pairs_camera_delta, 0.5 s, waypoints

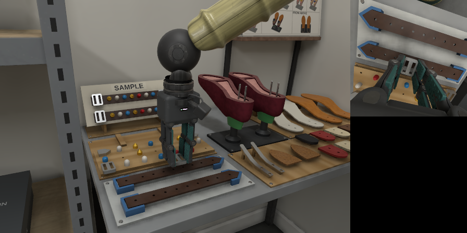R 5 85 579, -1 93 36, -91 14 -39, 29. Camera 325, 2 -94 -35

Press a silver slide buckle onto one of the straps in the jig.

position x=-66 y=+33 z=-90 rotation rx=-0.2 ry=-0.1 rz=+0.1 grip=-29
